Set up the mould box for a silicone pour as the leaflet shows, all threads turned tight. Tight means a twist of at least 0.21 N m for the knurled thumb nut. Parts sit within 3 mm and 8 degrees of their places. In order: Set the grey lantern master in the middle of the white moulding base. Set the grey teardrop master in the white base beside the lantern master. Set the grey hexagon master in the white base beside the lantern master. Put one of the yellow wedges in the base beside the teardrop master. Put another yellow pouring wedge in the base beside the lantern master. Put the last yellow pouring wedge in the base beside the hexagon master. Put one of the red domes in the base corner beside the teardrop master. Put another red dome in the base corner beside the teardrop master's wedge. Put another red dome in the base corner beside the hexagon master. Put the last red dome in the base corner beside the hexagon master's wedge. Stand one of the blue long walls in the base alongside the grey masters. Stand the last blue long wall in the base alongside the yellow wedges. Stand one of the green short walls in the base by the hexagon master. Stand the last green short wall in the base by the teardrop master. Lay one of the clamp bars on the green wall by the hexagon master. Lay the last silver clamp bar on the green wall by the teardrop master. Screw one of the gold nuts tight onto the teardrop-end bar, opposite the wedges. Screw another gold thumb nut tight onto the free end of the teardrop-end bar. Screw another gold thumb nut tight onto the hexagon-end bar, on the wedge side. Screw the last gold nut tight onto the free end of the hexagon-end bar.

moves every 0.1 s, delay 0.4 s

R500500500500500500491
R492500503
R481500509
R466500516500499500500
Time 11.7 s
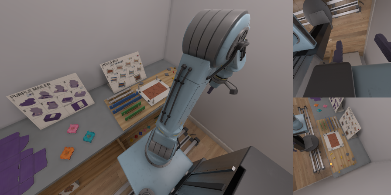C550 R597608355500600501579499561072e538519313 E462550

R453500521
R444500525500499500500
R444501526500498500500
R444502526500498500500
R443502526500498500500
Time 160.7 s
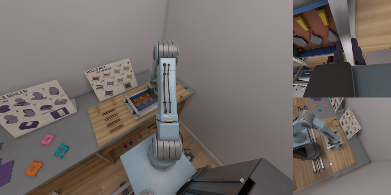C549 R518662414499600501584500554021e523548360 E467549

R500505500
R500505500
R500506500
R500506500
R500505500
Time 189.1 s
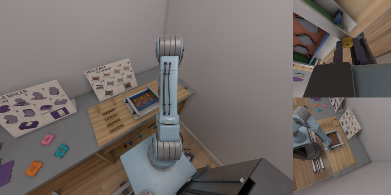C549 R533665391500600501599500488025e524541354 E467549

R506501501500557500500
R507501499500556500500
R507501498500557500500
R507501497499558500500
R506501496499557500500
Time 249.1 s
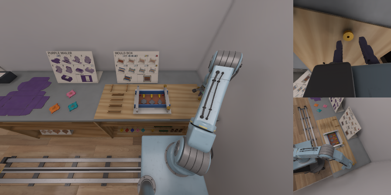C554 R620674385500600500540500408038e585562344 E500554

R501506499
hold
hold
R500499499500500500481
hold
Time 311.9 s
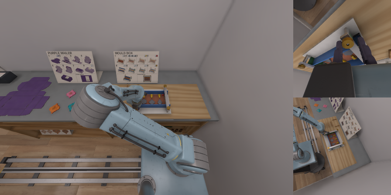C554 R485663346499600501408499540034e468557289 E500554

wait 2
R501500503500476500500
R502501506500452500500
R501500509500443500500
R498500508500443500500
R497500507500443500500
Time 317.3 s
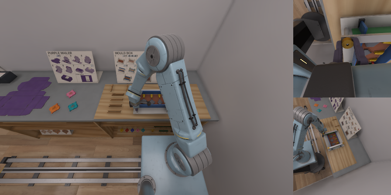C554 R483664344499600500484500599025e516540326 E500554

R497500504499556500500
R498500505499556500500
R500500505499558500500
R501500505499556500500
R502500505499557500500
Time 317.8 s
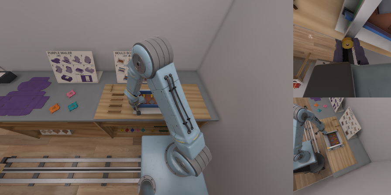C554 R480663346499600501581500559025e506540320 E500554

R503500505499557500500
R504500504499558500500
R505500503499556500500
R506500502499556500500
R506500501499556500500
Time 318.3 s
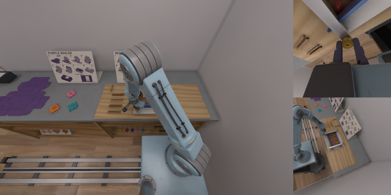C554 R480664349499600501585501447025e498541314 E500554

R506500499499557500500
R506500498499557500500
R505500497499558500500
R505500496499557500500
R504500495499557500500
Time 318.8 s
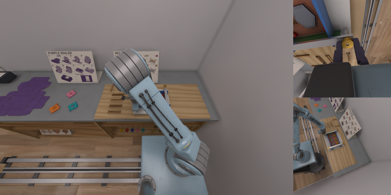C554 R483664351499600501493501400025e489544308 E500554

R503500494499557499500
R502500494500557499500
R500500494500555500500
R500500495500545500500
R500500497500531499510
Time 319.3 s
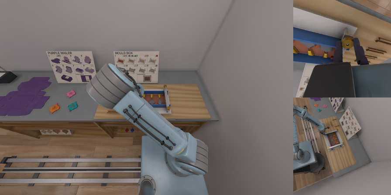C554 R485664349499600500413500450025e479549299 E500554

R500500499500516499508
hold
hold
hold
R501500499
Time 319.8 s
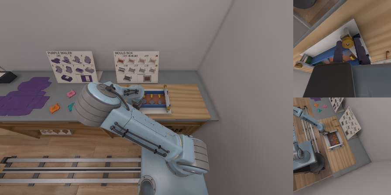C554 R485663347499600500407499536027e469556290 E500554

R502500499
R502500499
hold
hold
R501500503500476500500
R501501506500452500500
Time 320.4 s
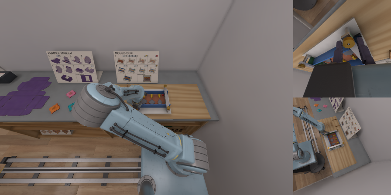C554 R486664346500600500408500540033e468557290 E500554

R501501508500444501500
R499500508500442501500
R497499507500443500500
R495499506500443500500
R494500505500443500500
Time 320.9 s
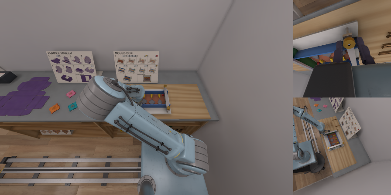C554 R486664348500600500400500494033e472554294 E500554

R494500504500443500500
R492500502500443500500
R492499501500444500500
R493499499500444500500
R493500497500443500500
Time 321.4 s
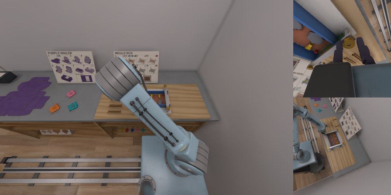C554 R484664351500600500449500414033e483546304 E500554

R494500496500443500500
R495500495500444500500
R496500493500443500500
R497500492500443500500
R499500492500443500500
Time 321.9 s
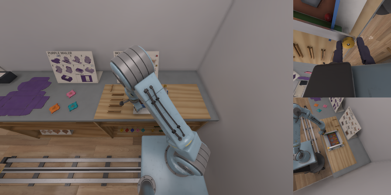C554 R480664351500600501561501421033e492543311 E500554

R501500493500444500500
R502500493500444500500
R504500493500444500500
R506500494500443500500
R507500496500443500500
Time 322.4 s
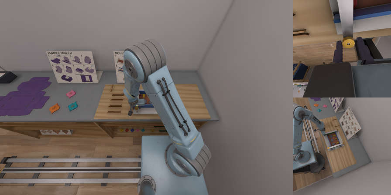C554 R479664347499600500598501518033e501540316 E500554

R507500497500442500500
R507500498500443500500
R508500501500445500500
R508500502500444500500
R507500504500443500500
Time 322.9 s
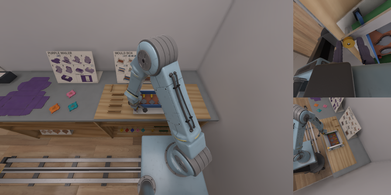C554 R481664344500600500541500591033e510539322 E500554

R506500505500446500500
R503500505500456501500
R500500505500469501500
R499500503500484500500
R499500501500495500486
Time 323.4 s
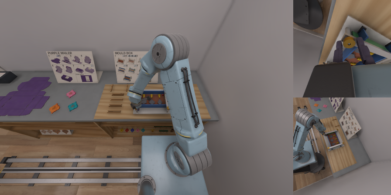C554 R485664344500600500438500579033e520541329 E500554

R500500500500500500500
hold
hold
hold
hold
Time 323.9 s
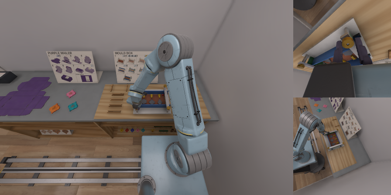C554 R485664346500600500408500539026e525542333 E500554

R499500498500523500490
R498500496500546500500
R496500495500555500500
R495500496500555499500
R495500497499554499500
R495500499499554500500
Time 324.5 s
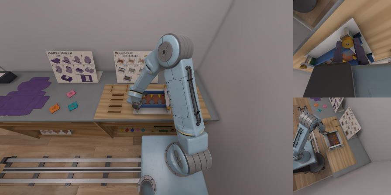C554 R485664346499600500414499552026e524542332 E500554

R494500500500554500500
R495500501500554500500
R495500502499555500500
R496500504499555500500
R497500505499555500500
